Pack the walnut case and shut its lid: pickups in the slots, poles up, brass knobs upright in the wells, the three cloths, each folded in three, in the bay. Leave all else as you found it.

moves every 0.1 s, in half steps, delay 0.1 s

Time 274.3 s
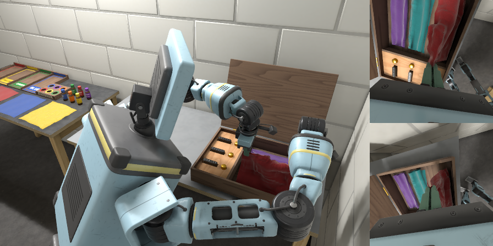C534 R603680433508599515453517413002e562641358 L558677457508598516453517413002e498624501

R516500533 L516502533
R516504530 L515504529
R513508525 L513508525
R510512519 L510514519
R508514515 L507514514
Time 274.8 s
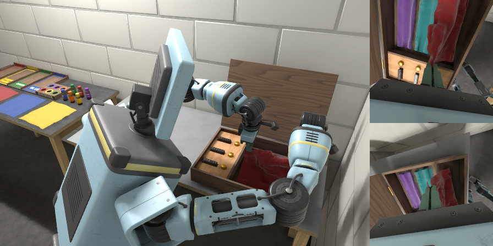C534 R607681440508598515453517413002e563641367 L562679464508598515453517413002e498626504

R507514514 L506512511
R505510510 L506510508
R503508505 L503508505
L500504503
hold
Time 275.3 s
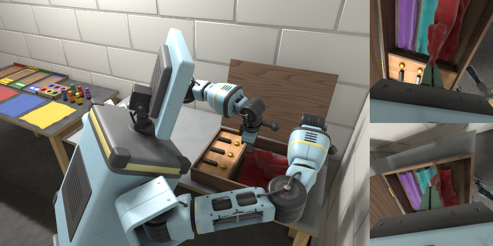C534 R608684442509598515453518413002e563642370 L563682466508598515454517413002e498627505

hold
hold
hold
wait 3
R498496499 L500496497
R498490496499500502500 L498492496
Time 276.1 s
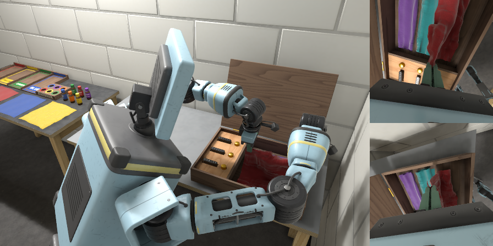C534 R608684442509598515454518413002e563642370 L563682466508598515454517413002e498627505

R497486495 L497486495497500500500
R497484495499500502500 L497482492
R495480490497500500500 L495478490499500502500
R495474488496500502500 L495476488497500503500
R493470486 L493472486
